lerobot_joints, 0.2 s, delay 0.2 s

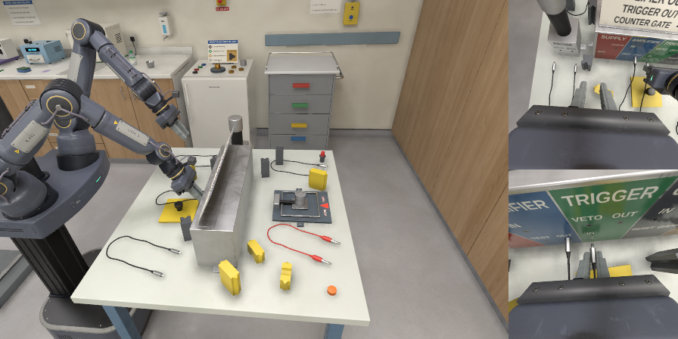R joints -31 62 -17 85 -56 19 72, 629 -22 877, 54 -1 -84, -1 -100 0, 11. L joints 1 20 12 112 -60 29 51, 528 191 1026, 54 -1 -84, -1 -100 0, 25. Torso joints 542. Base. Camera 930 -842 1574, -10 82 -57, 100 9 -4
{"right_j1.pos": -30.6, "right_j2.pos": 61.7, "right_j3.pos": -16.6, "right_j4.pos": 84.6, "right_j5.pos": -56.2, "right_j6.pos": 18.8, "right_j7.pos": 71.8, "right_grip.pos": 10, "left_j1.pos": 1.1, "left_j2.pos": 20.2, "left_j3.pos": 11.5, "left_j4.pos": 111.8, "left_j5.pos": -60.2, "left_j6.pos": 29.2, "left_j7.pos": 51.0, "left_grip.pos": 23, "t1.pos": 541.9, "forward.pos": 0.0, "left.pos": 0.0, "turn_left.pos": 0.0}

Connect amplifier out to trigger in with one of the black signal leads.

{"right_j1.pos": -27.6, "right_j2.pos": 63.0, "right_j3.pos": -13.7, "right_j4.pos": 80.2, "right_j5.pos": -54.8, "right_j6.pos": 21.2, "right_j7.pos": 67.7, "right_grip.pos": 0, "left_j1.pos": 1.1, "left_j2.pos": 20.2, "left_j3.pos": 11.5, "left_j4.pos": 111.8, "left_j5.pos": -60.2, "left_j6.pos": 29.2, "left_j7.pos": 51.0, "left_grip.pos": 23, "t1.pos": 541.9, "forward.pos": -0.1, "left.pos": 0.0, "turn_left.pos": 0.0}
